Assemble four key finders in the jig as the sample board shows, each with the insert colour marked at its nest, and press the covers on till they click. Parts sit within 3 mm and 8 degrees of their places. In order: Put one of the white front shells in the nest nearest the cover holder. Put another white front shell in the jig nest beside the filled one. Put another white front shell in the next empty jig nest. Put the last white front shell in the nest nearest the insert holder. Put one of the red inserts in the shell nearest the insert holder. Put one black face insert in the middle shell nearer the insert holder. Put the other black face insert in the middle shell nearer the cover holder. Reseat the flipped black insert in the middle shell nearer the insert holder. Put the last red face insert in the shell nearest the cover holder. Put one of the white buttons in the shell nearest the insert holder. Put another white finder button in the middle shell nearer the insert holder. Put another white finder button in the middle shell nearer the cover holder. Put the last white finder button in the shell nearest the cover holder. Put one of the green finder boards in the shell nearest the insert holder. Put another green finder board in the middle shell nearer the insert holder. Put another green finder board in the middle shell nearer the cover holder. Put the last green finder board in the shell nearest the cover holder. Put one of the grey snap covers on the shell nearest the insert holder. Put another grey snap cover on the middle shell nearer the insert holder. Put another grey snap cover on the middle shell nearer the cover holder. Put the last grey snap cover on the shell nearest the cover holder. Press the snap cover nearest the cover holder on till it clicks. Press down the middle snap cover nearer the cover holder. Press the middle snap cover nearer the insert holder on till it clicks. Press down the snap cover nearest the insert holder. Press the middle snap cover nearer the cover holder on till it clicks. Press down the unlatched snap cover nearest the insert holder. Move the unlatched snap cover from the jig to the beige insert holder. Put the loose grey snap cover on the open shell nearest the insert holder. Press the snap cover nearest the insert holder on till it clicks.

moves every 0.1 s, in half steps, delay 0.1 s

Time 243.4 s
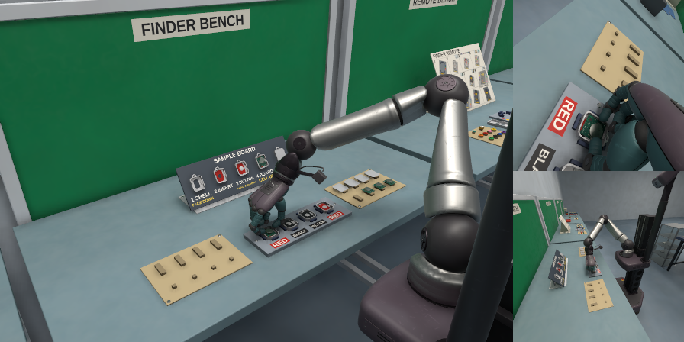C527 R505652461500600500418500443013t517528606i517566608m507544573r490540565l478539558e608569477

R511472506t500497500i500503500m500500501
R535462524r500500501l500500501
R564460544500498500500i500502500
R593464565
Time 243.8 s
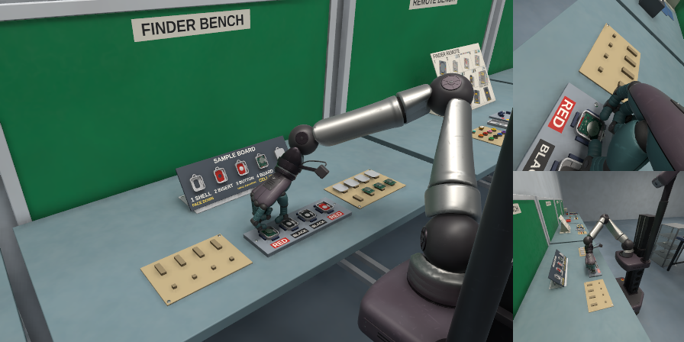C527 R507648463500600501418500443016t517525606i517569608m507544574r490540566l479539559e610568475

R612472576
R620480584498496500500m500500501
R624486586
R626490587500496500500
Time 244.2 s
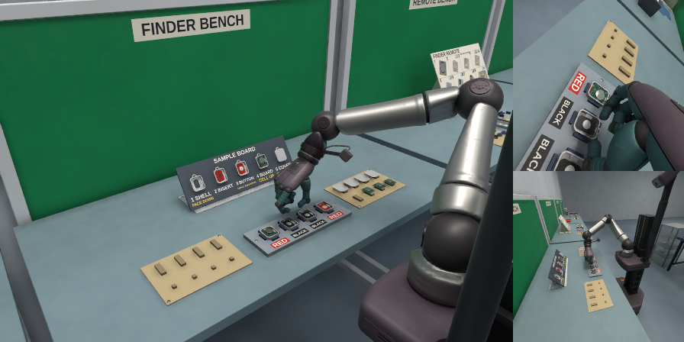C527 R524644475500600500418500442017t517525606i517569608m507544574r490540566l479539559e625570472

R626494587
R628498587500496500500
R626502589
R626504587500496498500
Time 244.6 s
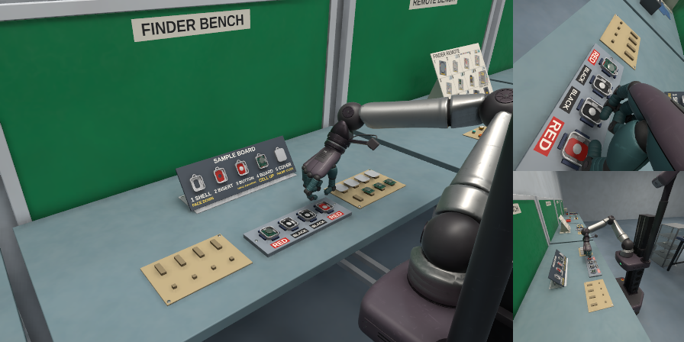C527 R543643489499600500419499441017t517525606i517569608m507544574r490540566l479539559e639575467

R626506587e549536483
R624510586500496498500
R624514586
R617520581
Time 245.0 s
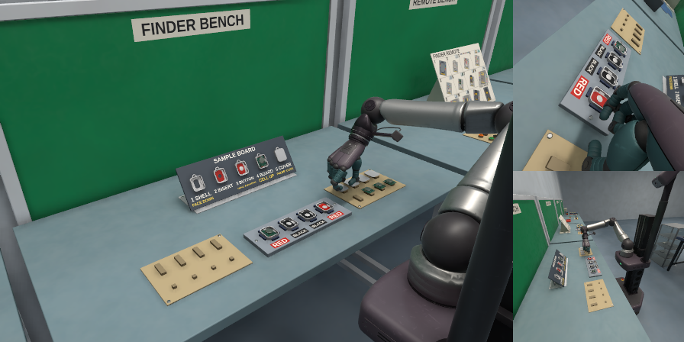C527 R563644503499600500420499439017t517525606i517569608m507544574r490540566l479539559e647580464

R606526571500498498500
R580530555
R555530537500498498500
R529522519
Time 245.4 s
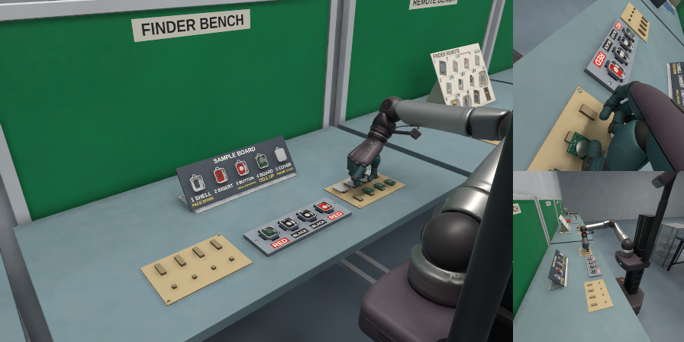C527 R579648514499600500421499439017t517525606i517569608m507544574r490540566l479539559e651586464

hold
R504504501
hold
hold
hold
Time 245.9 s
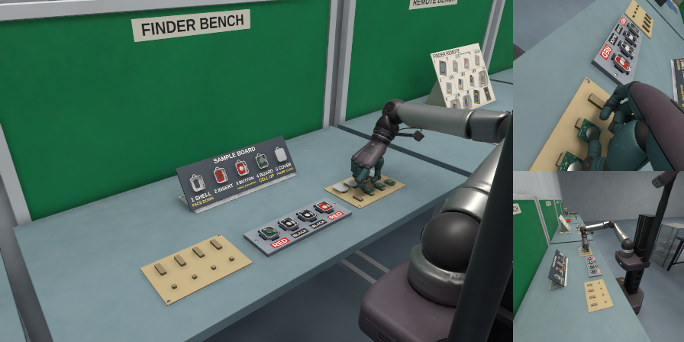C527 R582650516500600500421500438017t517525606i517569608m507544574r490540566l479539559e651588465

R498510498500498500500t500502500i500498500
R498520498502496500500t500503499i500497499m500500497r500501498l500500498
R498524498t500501500i500499500m500499500r500501500l500499500
R498520498t500503499i500497499m500500498r500501498l500500499
R500512498t500499500i500499500m500500501r500500501l500500501
